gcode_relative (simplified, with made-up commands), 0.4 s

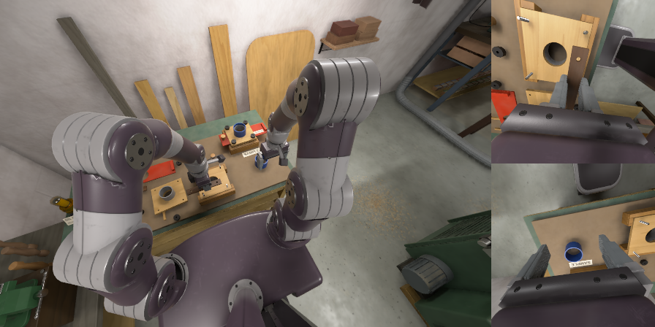R 316 -267 1032, 0 0 -100, 0 100 0, 94. L 342 17 980, 0 1 -100, -100 1 0, 25. Base. Camera 6 -27 1612, 50 -20 -84, -37 -93 0

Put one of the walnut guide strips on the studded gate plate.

T1 G91 G1 X-0.1 Y-0.4 Z-0.1 A0.1 B0.0 C0.0 S94.0
T2 G91 G1 X-8.7 Y-31.5 Z-10.3 A0.0 B-0.4 C0.6 S0.5
